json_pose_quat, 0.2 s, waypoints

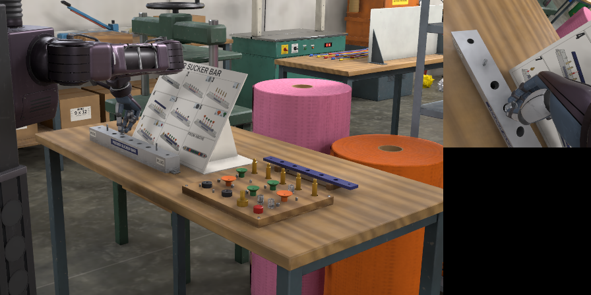R 508 34 70, -29 1 -96, 96 -2 -29, 7, tips 13 29 105, 21 49 106, 6 48 105, -9 35 48, -18 35 44. Base. Camera -1039 -1154 550, 85 46 -27, 48 -88 0
{"arm": {"position": [0.508, 0.034, 0.070], "rotation": [0.104, -0.707, -0.692, 0.102], "gripper": 0.007, "thumb": [0.013, 0.029, 0.105], "index": [0.021, 0.049, 0.106], "middle": [0.006, 0.048, 0.105], "ring": [-0.009, 0.035, 0.048], "little": [-0.018, 0.035, 0.044]}, "base": [0.000, 0.000, 0.000]}

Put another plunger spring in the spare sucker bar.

{"arm": {"position": [0.507, 0.034, 0.064], "gripper": 0.000, "thumb": [0.015, 0.039, 0.102], "index": [0.019, 0.041, 0.103], "middle": [0.006, 0.046, 0.104]}}
